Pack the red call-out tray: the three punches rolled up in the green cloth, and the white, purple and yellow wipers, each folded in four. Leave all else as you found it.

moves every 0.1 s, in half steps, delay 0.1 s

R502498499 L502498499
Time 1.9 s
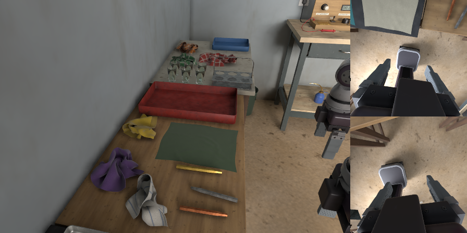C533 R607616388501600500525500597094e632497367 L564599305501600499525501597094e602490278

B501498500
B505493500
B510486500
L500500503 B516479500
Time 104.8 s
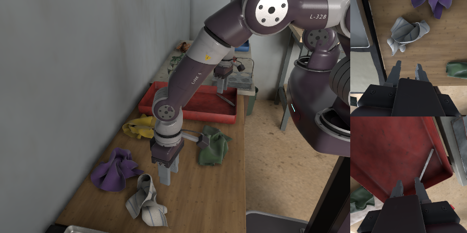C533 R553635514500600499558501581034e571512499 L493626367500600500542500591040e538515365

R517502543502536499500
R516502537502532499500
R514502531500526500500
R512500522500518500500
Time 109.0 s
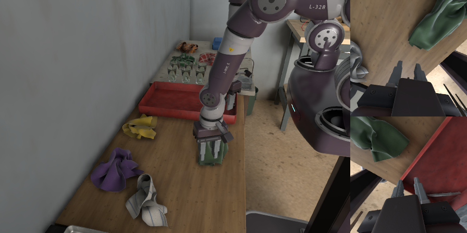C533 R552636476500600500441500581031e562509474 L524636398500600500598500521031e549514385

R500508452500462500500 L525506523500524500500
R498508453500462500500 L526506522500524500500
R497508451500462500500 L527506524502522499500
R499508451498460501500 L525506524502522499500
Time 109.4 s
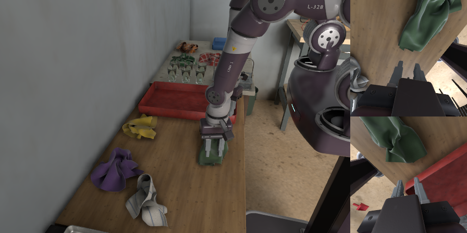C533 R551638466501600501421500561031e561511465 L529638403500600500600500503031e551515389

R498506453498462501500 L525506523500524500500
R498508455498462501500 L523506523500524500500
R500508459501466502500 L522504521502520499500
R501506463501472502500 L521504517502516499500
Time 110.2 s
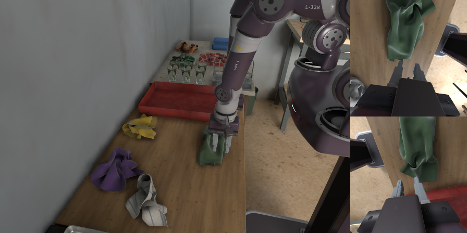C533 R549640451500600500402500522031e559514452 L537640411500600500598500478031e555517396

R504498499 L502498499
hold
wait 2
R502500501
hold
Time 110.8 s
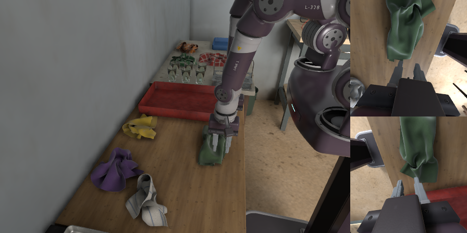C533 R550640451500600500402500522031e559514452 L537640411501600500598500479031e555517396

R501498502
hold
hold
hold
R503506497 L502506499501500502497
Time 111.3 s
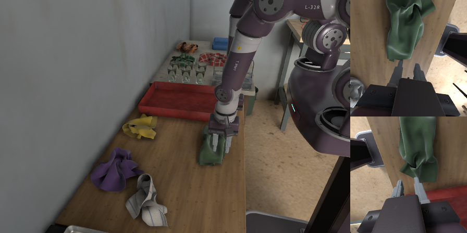C533 R549640452500600500402500522031e558514452 L537640411500600500598500479031e555517396

R503514495500500500497 L502514499
R504522493 L502524501
R504530491 L501530502
R504532491 L502532501
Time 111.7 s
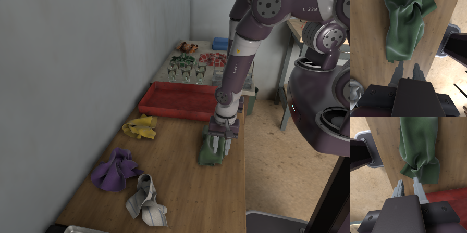C533 R550643451500600500402500522028e558517451 L537643411500600500598500478028e554519397

R506532490 L503532503500502500497
R505532488 L503532503
R506530490 L503532503
R504524493 L502526501
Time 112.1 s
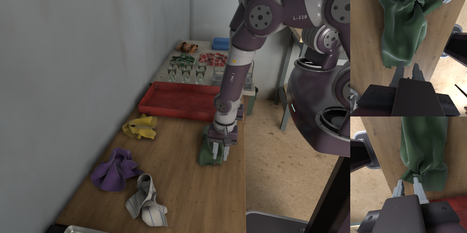C533 R550651449501600500402501522028e559524449 L537651411500600500597500478025e552526399

R503516495 L502518499
R501508496
R501502498501500502497 L502500499
hold
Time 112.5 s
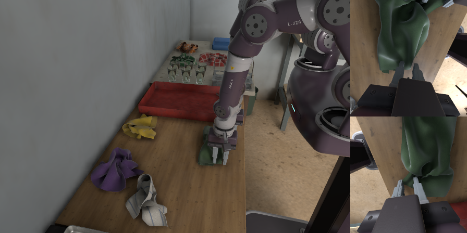C533 R551655448500600500402500522028e559528448 L537655412500600500597500478025e551530400

R502498499500500500490
hold
R502498499500500500510
hold
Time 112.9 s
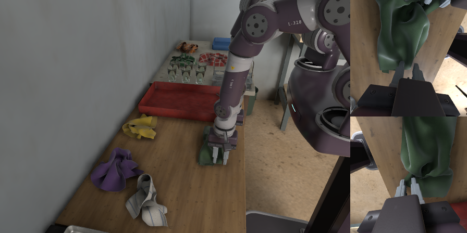C533 R551655448500600500402500522017e560529448 L537655412500600500597500478025e551530400

hold
hold
R502500499
hold
R502502499
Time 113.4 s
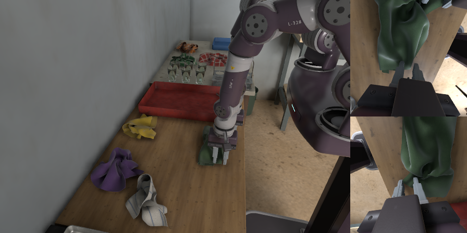C533 R551655448500600500402500522027e560529448 L537655412500600500597500478025e551530400

hold
hold
hold
R502500499
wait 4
R500500500
hold
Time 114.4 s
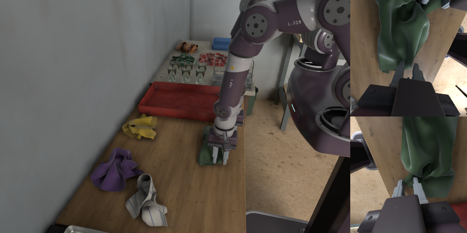C533 R551656448500600500402500522027e560529448 L537655412500600500597500478025e551530400

R502502499
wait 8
R502502499
hold
hold
hold
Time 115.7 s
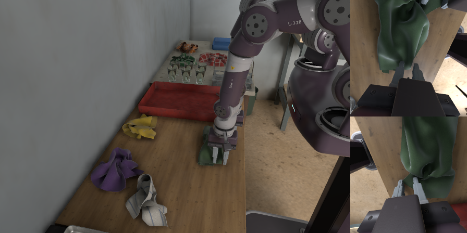C533 R551656448500600500402500522027e560529448 L537655412500600500597500478025e551530400

R502502499500500500494
R500500500
R498502501500500500495
R496502501
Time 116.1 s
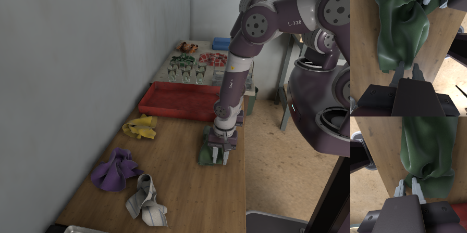C533 R551656448500600500402500522016e560529448 L537655412500600500597500478025e551530400

R496500501500500500495
R498500501
R498502501500500500496
R496502501
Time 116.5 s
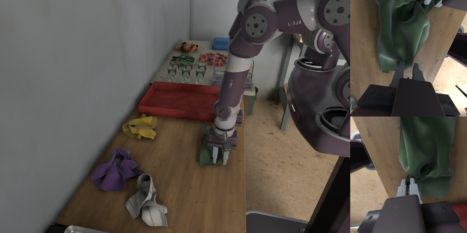C533 R550656448500600500402500522004e559529449 L537655412500600500597500478025e551530400

R496500501501500502495
hold
hold
R500502500
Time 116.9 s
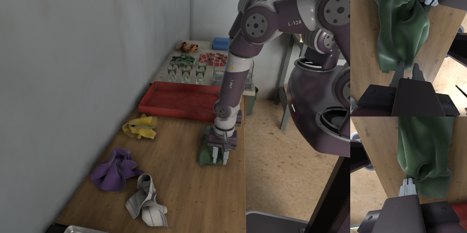C533 R549656448500600500402500522002e559530449 L537655412500600500597500478025e551530400

hold
hold
R500500500
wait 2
L502500499
hold
L502502499
L502504499
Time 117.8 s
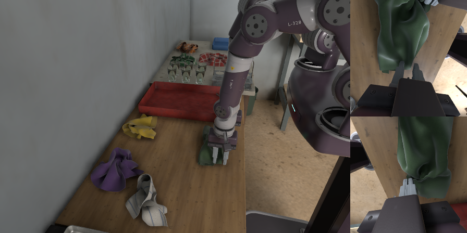C533 R549656448500600500402500522002e559530449 L537655412500600500597500478025e551530400

L500504500
L500504500
hold
L502502499
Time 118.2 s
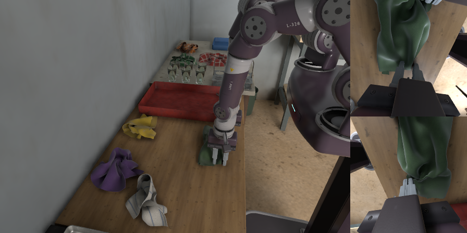C533 R549656448500600500402500522002e559530449 L537656412500600500597500478025e551531401

hold
hold
L500502500500500500494
hold
L500502500500500500495
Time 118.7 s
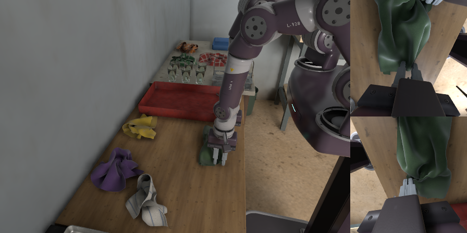C533 R549656448500600500402500522002e559530449 L537656412500600500597501478019e551531401

hold
L500502500500500500493
L498502501
L498504501
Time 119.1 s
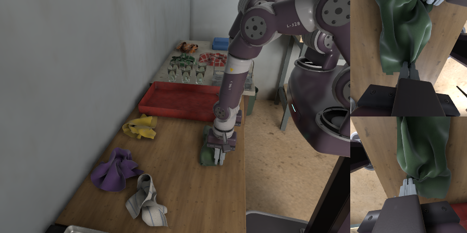C533 R549656448500600500402500522002e559530449 L536656412499600500597501478007e551531401

L498504501
hold
L500502500
hold
hold
L500504500
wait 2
L500502500
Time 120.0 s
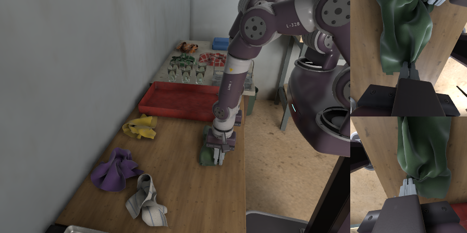C533 R549656448500600500402500522002e559530449 L536656412499600500597501477007e550531401

hold
hold
L502504499
hold
hold
hold
L502502499
hold
hold
L502504499
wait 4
L501502498
hold
L502504499
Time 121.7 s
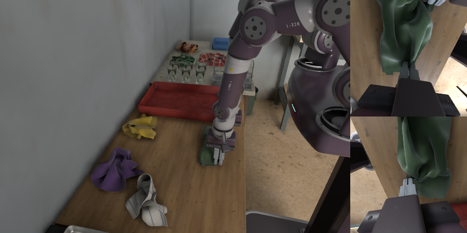C533 R549656448500600500402500522002e559530449 L536656412499600500597501478007e550531400

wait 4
L502502499
hold
hold
L502504499
hold
hold
hold
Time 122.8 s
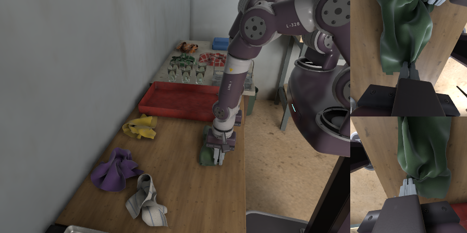C533 R549656448500600500402500522002e559530449 L536656412499600500597501478007e550531401

hold
hold
L502502499
hold
L502504499
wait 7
L502502499
hold
hold
hold
R501494502 L500498500
R499486502 L500494500
R497474505 L498484501
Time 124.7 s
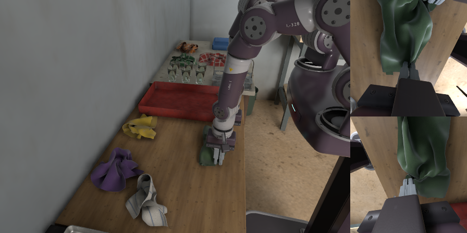C533 R549655448500600500402500522002e559529449 L536656412500600500597501477007e550531400

R498464507 L494476500499498498500
R492456510499500498500 L490470501
R487454514 L490470501
R481454515 L484470502
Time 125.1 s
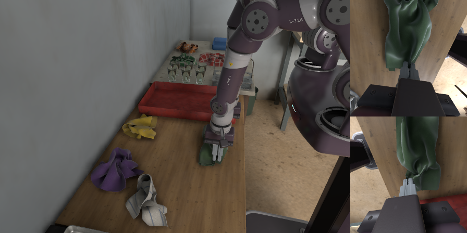C533 R547647450500600500402500522002e557522450 L534651412500600500598500478007e551528399

R479456516500500500500 L482472503
R481462513 L485476504
R485472512 L488484503
R487478514 L490486501
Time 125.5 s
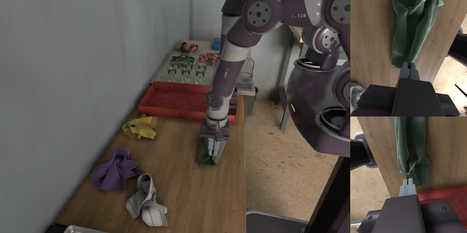C533 R542638453500600500402500522002e553512453 L530646413500600500598500478007e551523398

R483478513 L486486502
R474474513 L480484503
R465470515 L474484505
R459474517 L470484506
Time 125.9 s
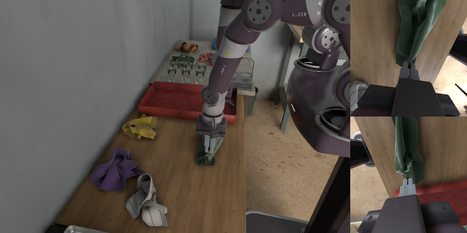C533 R538633456500600500402500522002e553508456 L526643414501600500598499478007e550522397

R456478520 L469488506
R454484520 L470492506
R456492520 L470494506
R455502518 L472500505
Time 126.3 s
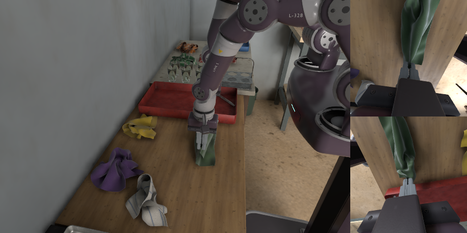C533 R529629460501600500402501522002e554507459 L520641415501600500598499478007e547522396

R453510517 L472506505
R455518516 L474510505
R456520514 L473510507
R456522514 L474512505
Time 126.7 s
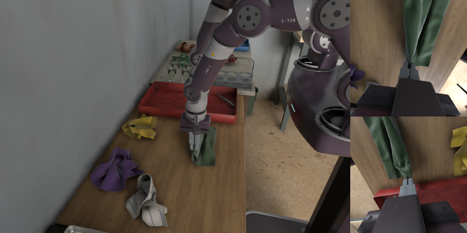C533 R519632464501600500402501522002e551512461 L514642416501600500598499478007e544525397

R456524514 L476514504
R460530513 L478514504
R464534512 L482516503
R468538511 L483518505
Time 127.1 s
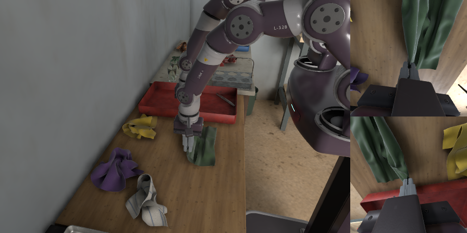C533 R508639467501600500402501522002e546521463 L508646418501600500598499478007e541529397

R471540508 L485520504
R471542508 L484522502
R473542507 L486520502
R477536506 L488518503
